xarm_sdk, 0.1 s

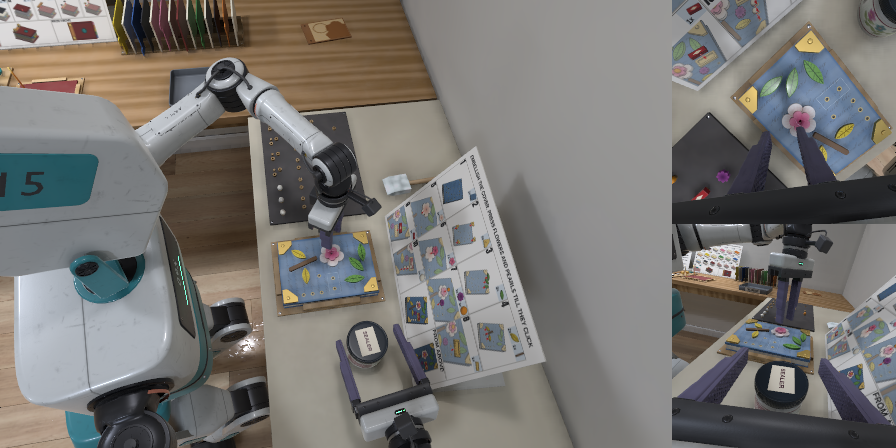R 438 -187 96, 7 95 -31, 100 -7 0, 105. L 454 67 63, 0 -1 -100, -71 -71 0, 37. Base. Camera 284 -343 898, 20 45 -87, 94 -35 3
right.set_servo_cartesian([438.2, -186.7, 95.6, 179.9, -72.2, 85.8])
right.set_gripper_position(695)
left.set_servo_cartesian([453.7, 67.1, 63.3, 179.8, -0.2, -44.9])
left.set_gripper_position(249)
base.move(0.0, 0.0, 0.0)

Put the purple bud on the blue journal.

right.set_servo_cartesian([438.3, -186.3, 95.6, 180.0, -72.1, 85.9])
left.set_servo_cartesian([467.0, 118.9, 63.3, 179.8, -0.2, -40.9])
left.set_gripper_position(222)
